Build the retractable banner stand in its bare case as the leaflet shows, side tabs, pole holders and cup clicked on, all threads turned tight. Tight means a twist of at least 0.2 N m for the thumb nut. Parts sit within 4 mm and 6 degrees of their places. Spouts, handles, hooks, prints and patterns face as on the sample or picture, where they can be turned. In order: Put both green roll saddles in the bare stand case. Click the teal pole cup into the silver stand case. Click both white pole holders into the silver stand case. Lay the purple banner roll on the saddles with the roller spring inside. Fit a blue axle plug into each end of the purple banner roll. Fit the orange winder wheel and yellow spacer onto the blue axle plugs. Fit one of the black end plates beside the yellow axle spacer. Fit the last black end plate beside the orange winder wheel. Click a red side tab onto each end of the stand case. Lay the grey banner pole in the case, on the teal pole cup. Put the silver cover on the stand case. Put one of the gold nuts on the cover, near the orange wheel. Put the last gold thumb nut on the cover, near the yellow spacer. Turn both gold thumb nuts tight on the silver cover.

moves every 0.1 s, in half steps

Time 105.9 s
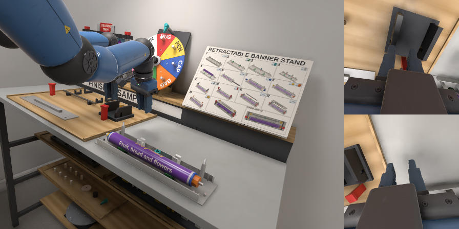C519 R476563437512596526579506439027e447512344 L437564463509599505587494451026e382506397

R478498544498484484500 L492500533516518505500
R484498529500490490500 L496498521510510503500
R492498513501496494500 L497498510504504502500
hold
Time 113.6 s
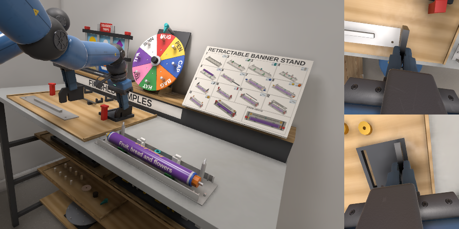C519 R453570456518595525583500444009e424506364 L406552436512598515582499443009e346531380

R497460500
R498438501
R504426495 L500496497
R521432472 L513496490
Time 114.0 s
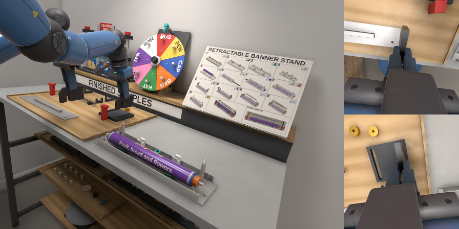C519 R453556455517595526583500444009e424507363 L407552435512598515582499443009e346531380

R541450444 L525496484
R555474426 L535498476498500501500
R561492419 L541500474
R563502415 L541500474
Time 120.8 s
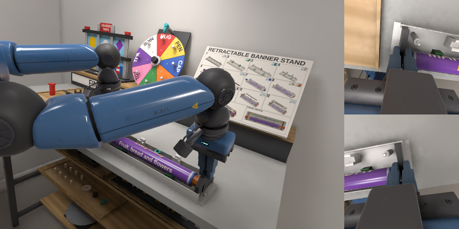C519 R526571354519595525582499443009e443530310 L454572405508599511582500443009e373518374

R500502500500500500508 L500500500500500500508
R500500500 L500498500
hold
R500490500 L500488500
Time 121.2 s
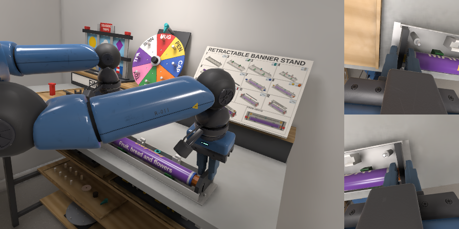C519 R526571354518595525582499443017e442530310 L454572405508599511582500443019e373518374

R499470498 L499470498
R492458506498500501525 L490458507500498500523
R475460524497498502500 L472460526500496500500
R457472542497496502500 L450472547498494501500
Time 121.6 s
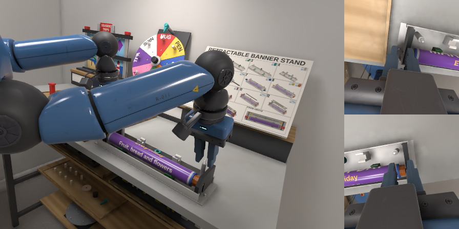C519 R523563357517596524583499444028e443530312 L450564408508599511583500444017e371519375

R439488559495496504500 L433488563497492502500
R429498566494496502500 L421498572497490502500
R427500570494496502500 L418500574498490501500
R428500567494496505500 L418498574498490501500
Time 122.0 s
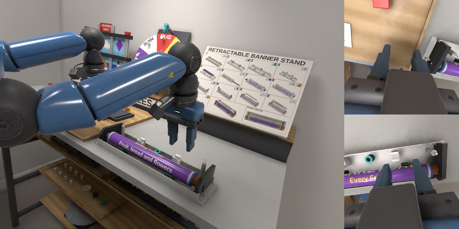C519 R508563372515597520584498446042e438531316 L433563425506599510587499450042e363523380

R429500566494494505500 L420500573497490502500
R431500567495494504500 L423500573497490502500
R431502567495496504500 L421500575498488501500
R431500567495496504500 L419500576498488501500
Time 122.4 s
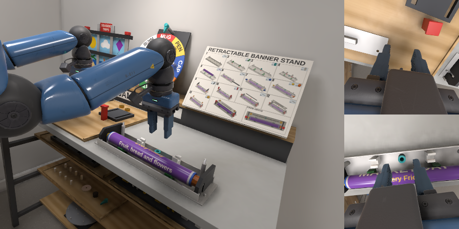C519 R492563387512598516586498450042e434531322 L415563442505600508591499458042e355525386

R429500569495494504500 L420500573497490502500
R429500569494494505500 L420500573497490502500
R431500567494496505500 L420500573498490501500
R429500566495496504500 L420500573498490501500
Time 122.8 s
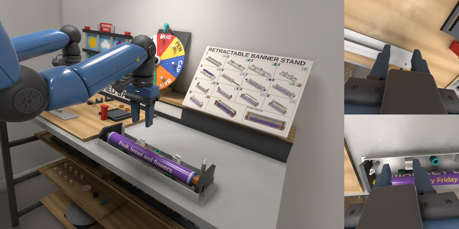C519 R477563403508599511588498453042e431528331 L398563458503600506594499465042e348525393

R429500566495496504500 L421498575498490501500
R431500567495494504500 L421498575498490501500
R431500567495494504500 L421500572497490502500
R428500567495496504500 L420498573497490502500
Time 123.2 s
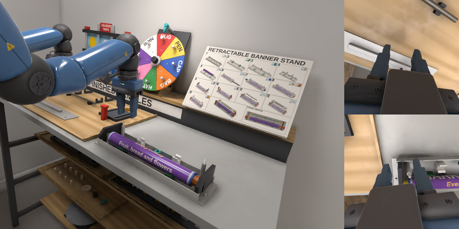C519 R463563416506600508590498456042e428524341 L382563473502600504596499472042e343522403

R429500569495496504500 L421498575498490501500
R431498567496496505500 L421500575498490501500
R429498566495496506500 L420500573498490501500
R431500565494494505500 L423498571498490501500
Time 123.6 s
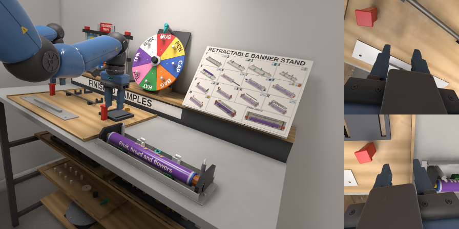C519 R446564434502600503591500459042e424516354 L363563492501600501598499480042e338515414

R434500562495494504500 L426498568498490501500
R445498554497496502500 L436498558500490503500
R460498537498498501500 L454498542500494503500
R476498521 L474498525
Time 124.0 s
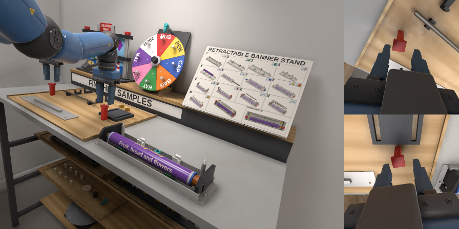C519 R435564444500600500592499462042e421505365 L351563504500600500599500486042e334505425

R490498507 L489496508500498500500
hold
R502500499
R500500500498500501500
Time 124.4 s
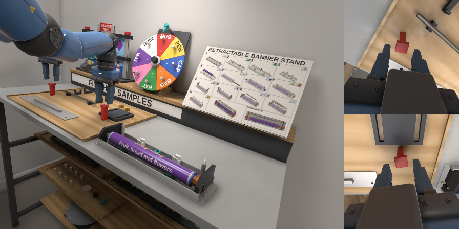C519 R435564445500600500592500462042e420504366 L350563504500600500599500486042e333504426

hold
hold
R501510502 L501512502500504500500
R502520503502500499494 L501524502500506500494
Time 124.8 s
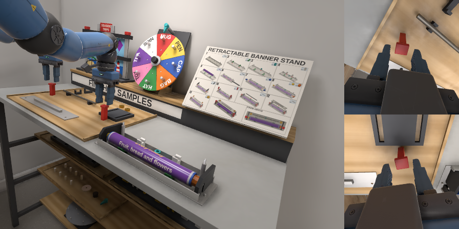C519 R435565445500600500592500462042e420503367 L350565505500600500599500485042e333504426

R502522503 L501526502
R501520502 L500522500
R500510500 L500514500
hold
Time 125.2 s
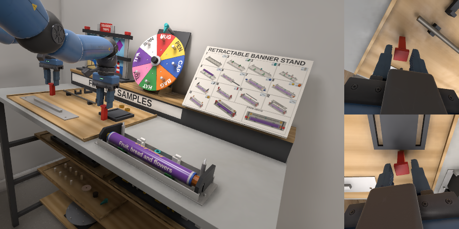C519 R435569446500600500592500462036e420503367 L350569505500600500599500484036e333503427

hold
R500500497500500500477 L500498497500500500477
hold
R500500500
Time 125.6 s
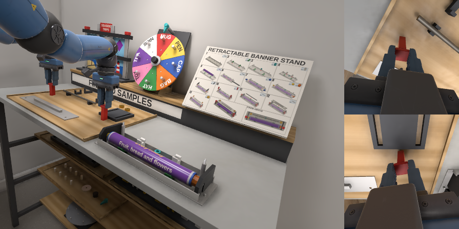C519 R435569445500600500592500462025e420503367 L350569505500600500599500484025e333503427

hold
hold
hold
R500480500 L500480500
R500458500 L500458500
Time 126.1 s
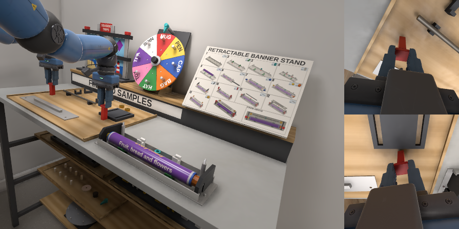C519 R435567446500600500592500462025e420503367 L350567505500600500599500484025e333503427

R500436497 L500436500
R504424495 L504424495
R523434478502502499500 L526434475502504499500
R545454454505502496500 L551456451503506498500
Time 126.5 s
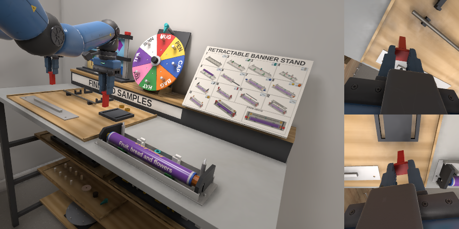C519 R437552444501600501592500461025e421505365 L352553503501600501598500483025e334505425

R563478437505504494500 L569478435503508498500
R571494431505504494500 L579494428502510496500
R574502429505504494500 L580502427504510495500
R570502430505506494500 L577502429504510495500
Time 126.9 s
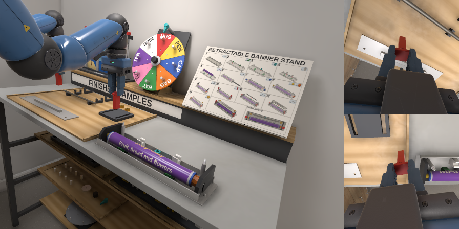C519 R451550429505600506591497459025e425516353 L369550488503600504597498476025e339515414

R568500431504506495500 L577500429503510498500
R570500430504504495500 L576500428503510498500
R570500430504504495500 L576500428503510498500
R570500430504504495500 L577500427503508498500
